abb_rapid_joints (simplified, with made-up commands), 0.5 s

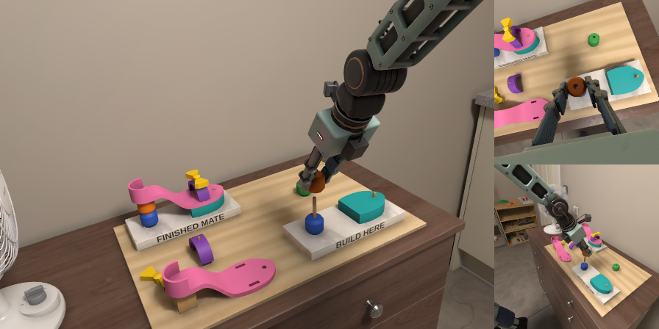R joints -5 17 10 119 3 14 -10, 555 150 1046, 48 18 -86, 37 -93 1, 38. Torso joints 404. Base. Camera -127 327 1444, 89 -5 -46, -10 -99 -8
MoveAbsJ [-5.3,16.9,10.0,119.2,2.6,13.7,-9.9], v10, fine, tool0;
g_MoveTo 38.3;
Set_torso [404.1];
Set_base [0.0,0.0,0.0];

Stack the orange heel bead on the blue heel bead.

MoveAbsJ [-5.5,17.2,10.1,119.7,2.7,13.1,-9.7], v20, fine, tool0;
g_MoveTo 30.3;
Set_base [-0.2,-0.2,0.0];
